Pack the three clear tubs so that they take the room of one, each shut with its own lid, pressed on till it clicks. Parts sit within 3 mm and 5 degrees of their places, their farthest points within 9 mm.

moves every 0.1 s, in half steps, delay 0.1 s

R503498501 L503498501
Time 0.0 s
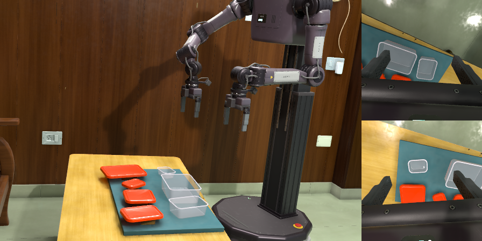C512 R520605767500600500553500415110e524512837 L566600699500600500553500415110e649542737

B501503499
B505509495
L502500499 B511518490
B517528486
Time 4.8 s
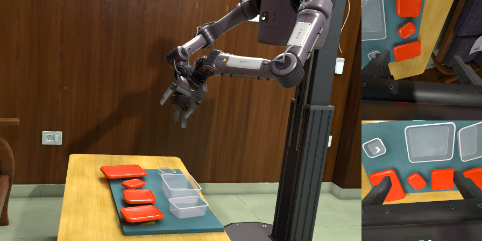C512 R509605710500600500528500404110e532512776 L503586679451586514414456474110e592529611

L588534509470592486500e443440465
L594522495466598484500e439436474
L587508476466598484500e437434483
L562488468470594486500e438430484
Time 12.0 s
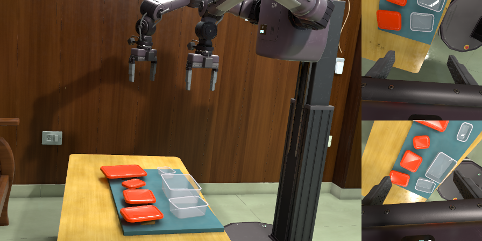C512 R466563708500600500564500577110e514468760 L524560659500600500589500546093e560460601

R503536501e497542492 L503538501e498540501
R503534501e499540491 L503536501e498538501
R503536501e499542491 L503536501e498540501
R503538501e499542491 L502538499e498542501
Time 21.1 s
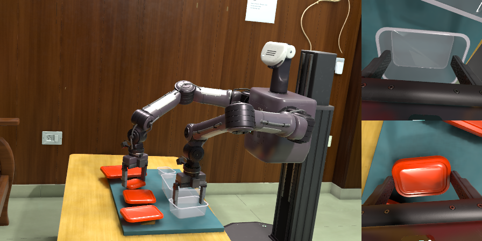C512 R465676708500600500566500575099e513577758 L525674659500600500589500546107e557570603

R500498500
hold
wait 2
R502490499 L503490501
R503478501 L502478499
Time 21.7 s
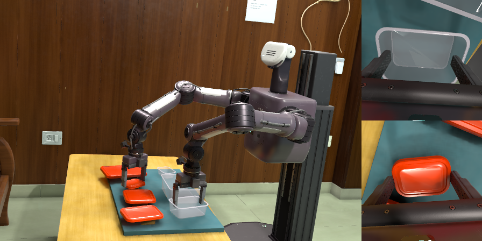C512 R465675708500600500566500575099e513577757 L525674659500600500589500546107e557570603

R504460502500498500500 L500460500
R506450506500494500500 L500444500
R517450523500486500500 L501434502500498500500
R528458541500474500500 L500430507500494500500
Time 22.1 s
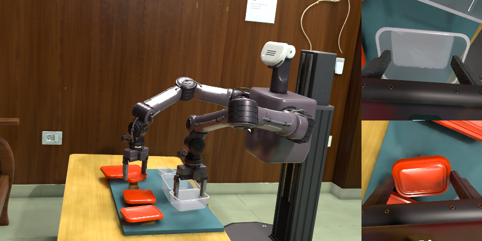C512 R466667709500600500563500578099e513573760 L525664659500600500589500546107e559566602

R542474563500460500500 L497440521500482500500e502464515
R553490580502450499500e527476580 L495456536500466500500e492460533
R558498589502444499500e535480586 L490476559500448500500e476480548
R561500589500442500500e542488589 L486490575500434500500e465494565
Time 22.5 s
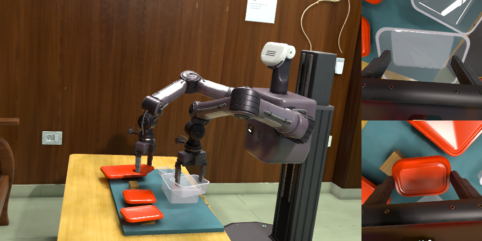C512 R475662724500600501534499594099e518567776 L523653665500600500578500563107e560558605

R564502590500442500500e548494588 L484500583500424500500e461500574
R564500590502442499500 L483502586500422500500e463512573
R564500590502440499500 L486504587500422500500e469510578
R561500589500442500500 L485504585501422502500e475508580
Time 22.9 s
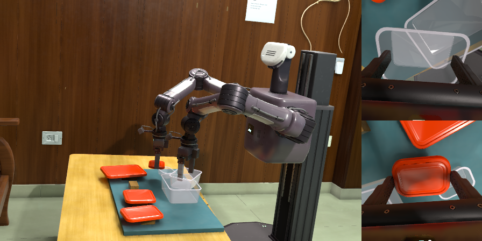C512 R489663744499600501490499599099e529565796 L520653684501600500532500595107e552558620

R554500579500448500500 L487502577501428502500e479512572
R549500566502454499500 L489502566500438500500e487508565
R534500547502468499500e546534540 L492502543500456500500e493502549
R520498528500480500500e529530524 L494500525501474502500e496502528
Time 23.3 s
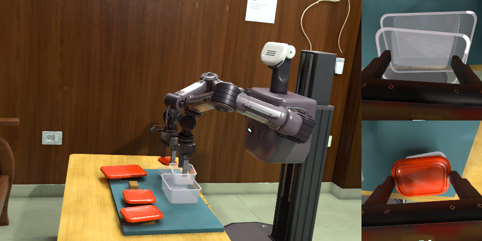C512 R501663762499600500452500588099e547572815 L516654701501600500478500598107e547559638

R510498512 L497500511501488502500
hold
L502498499
hold
R502500499 L502500499
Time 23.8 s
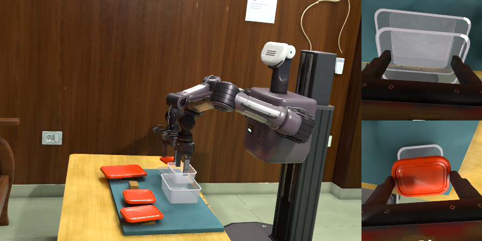C512 R502663764499600500449500586099e549574816 L516654703500600500473500596107e547560640

R498506497 L502510499
R494516494 L502522499500502500500
R490526492 L501538497
R487532491 L503552498
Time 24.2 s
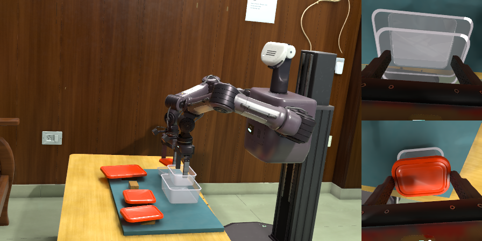C512 R500667763499600500449500586099e546574815 L516659702500600500474500597107e546562640

R491528494 L503558498
R495522496e489510493 L502554499
R498516497e493516497 L502542499
R500512500e492512495 L502526499
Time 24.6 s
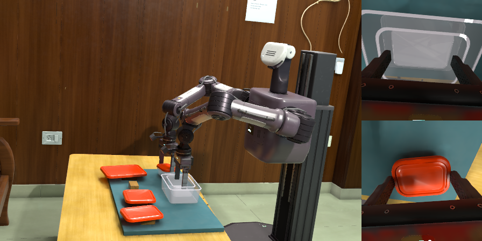C512 R499673761499600500449500586099e543576813 L516671702500600500474500597107e545569642

R502510499e497508499 L502514499
R502510499e497508499 L503508501499502503492
R502510499 L503504501
R502510499 L500500500500500500500
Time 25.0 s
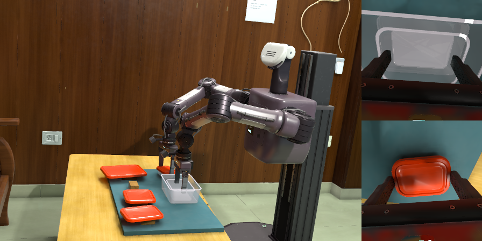C512 R499675762499600500449500586099e543577813 L516673703499600500475500597107e544570642

R503516501 L502500499
R503520501
R503522501 L500500500500500500497
R503522501
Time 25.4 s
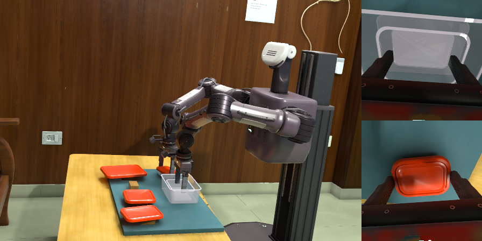C512 R499675761499600500449499586099e543577813 L516673703500600500475500597096e544571643

hold
R503524501
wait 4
L497498499
hold
hold
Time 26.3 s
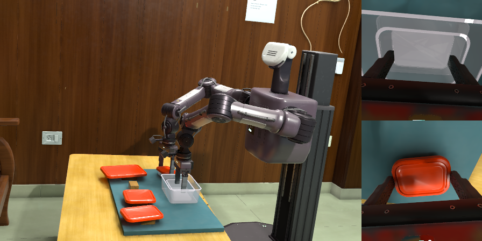C512 R499675761499600500449499586099e543577813 L516673702500600500474500597096e544571643

hold
R503514501 L500490500
R503500501 L499476498
R503474501 L501454497
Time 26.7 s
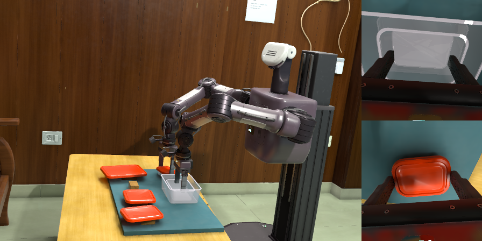C512 R499675761500600500449500586099e543577813 L515671702500600500474500597096e545570642

R502444499 L499436494501502502500
R504422495 L488436477500510504500
R504418488501502502500 L472450456500520507492
R510434468502506499500 L454474434499530513500
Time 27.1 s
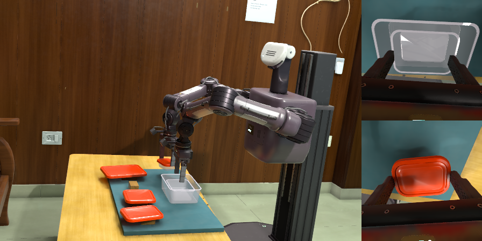C512 R499663761499600500449500586099e545576814 L513660699497600500480499598096e546563639

R517454444502508499500 L439494418498540515500e515474453
R524474419500510500500e455458458 L433504408501544516500e518480446
R531490398500512500500e443452439 L430506404502546518492
R534500389500514500500e436466429 L429508403504546518500
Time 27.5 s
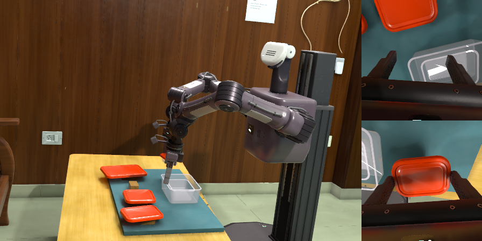C512 R504654744499600501456499590099e537567806 L497659678485599503515499599080e551557624

R535504383499516498500e435468416 L429510405504546518492
R537506382499516498500e438464402 L430508407506548517500
R535504386498516501500e445474397 L432508406508548516492e521538435
R533504394498514501500e457490404 L432508406508546516500e516554436
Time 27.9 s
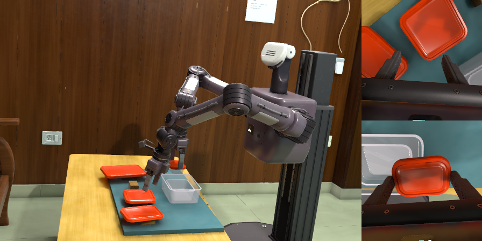C512 R511655718499600501467499595099e523560785 L481661657476596515549499587064e556560610

R528504409500512500500e466498415 L434510407510546515492e511554453
R520500438500508500500 L434508409512548516500e501552476
R513500464498506501500 L434508409513548513492e489554497
R505500485 L442512418512542511500e475560520
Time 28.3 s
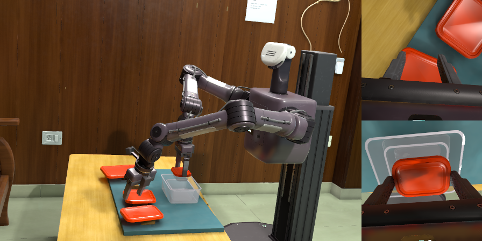C512 R515656704499600501473498596099e519559772 L468663639474591531574499568049e557568603

L448518429511536510492e466564547
R500498500 L460524445508528509500e467572556
L473526465504520507494
L489524483502510503500
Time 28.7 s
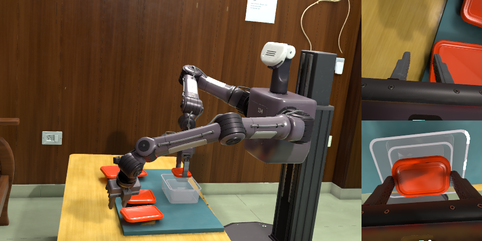C512 R516656702499600501474499597099e518560771 L458668624478587544588499547034e551582611

L498516497
L502508499
hold
hold
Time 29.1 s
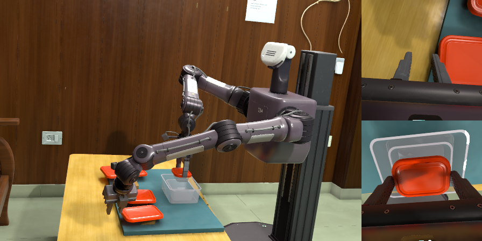C512 R516656702499600501474499597099e518560771 L456671623478587545590500544034e549589616

hold
hold
L506496501
L508496502
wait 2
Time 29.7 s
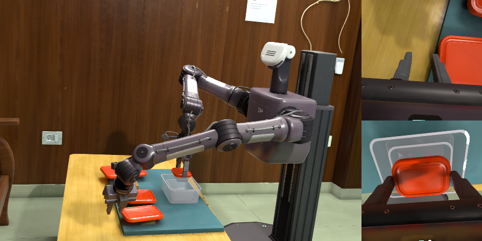C512 R516656702499600501474499597099e518560771 L457671623478587545590500544034e549588615

hold
R503510501499500498500
R503522501
R500534500
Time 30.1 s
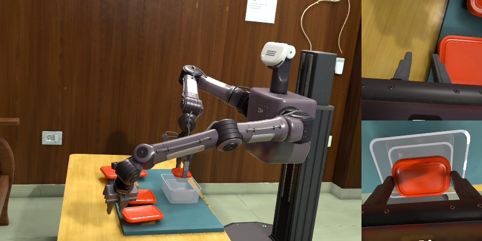C512 R516657702499600500474499597099e518560771 L457671623478587545590500544034e549588615

R500540500502500499500
R503544501
R503542501
R501532502498500501500
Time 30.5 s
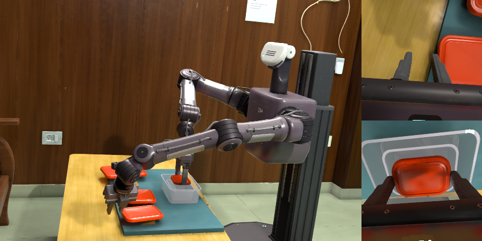C512 R516666702501600501474499597099e516565768 L457671623478587545590500544034e549588615

R501524502
R502518499
R502516499
R500512500
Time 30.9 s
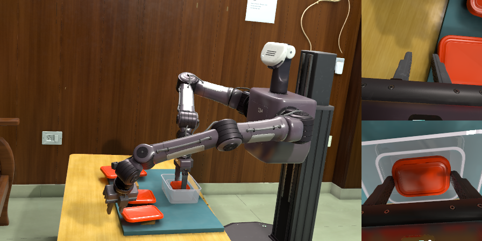C512 R516672703500600501474500597099e515569768 L457671623478587545590500544034e549588615

R501508502500500500510
R503504501500500500504
hold
hold
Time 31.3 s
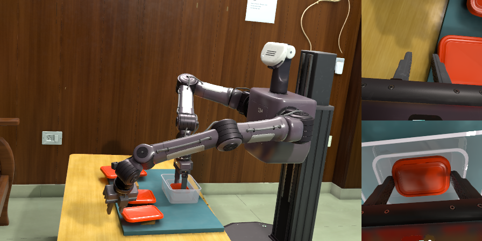C512 R516674703500600501474500597100e515570767 L457671623478587545590500544034e549588615

hold
R500498500
R500494500
R501486502
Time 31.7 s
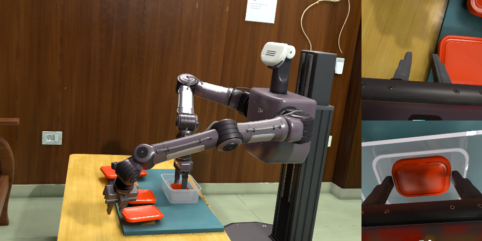C512 R516674702500600501474499597103e515570767 L457671623478587545590500544034e549588615

R503482501
hold
R500494500
hold
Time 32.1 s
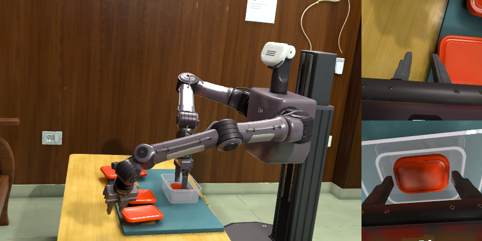C512 R516672702500600501474500597103e515569768 L457671623478587545590500544034e549588615

hold
R501490502
R502476499
R501458494500502500500e506474501
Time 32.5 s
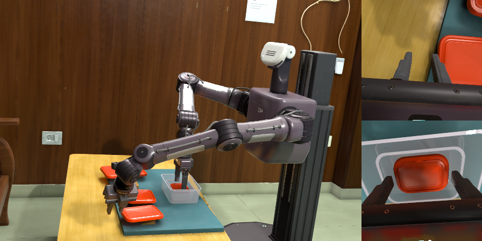C512 R516670703500600501474499597103e516567768 L457671623478587545590500544034e549588615

R499446491502508499492e506472494
R495448473501522497500e502478480
R490460447500536496500
R486482421500554493500
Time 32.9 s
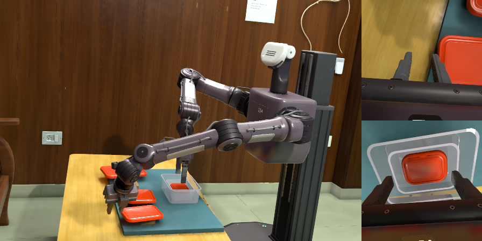C512 R515660698502600501486500599103e516562764 L457671623478587545590500544034e549588615

R482500400499570491500
R481510391496576490492
R479512388495578492500
R478514386496578493492 L506496501
